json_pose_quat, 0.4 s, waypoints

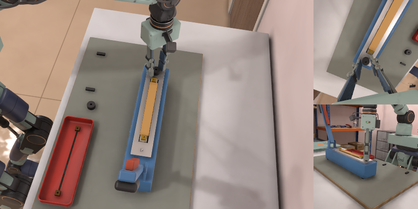R 593 151 128, 0 -1 -100, -74 -67 1, 31. Base. Camera 635 -595 988, -2 58 -82, 99 14 7
{"arm": {"position": [0.593, 0.151, 0.128], "rotation": [0.005, 0.915, -0.404, 0.001], "gripper": 0.031}, "base": [0.000, 0.000, 0.000]}

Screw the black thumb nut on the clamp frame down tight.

{"arm": {"position": [0.594, 0.151, 0.126], "rotation": [0.005, 0.950, -0.313, 0.001]}}
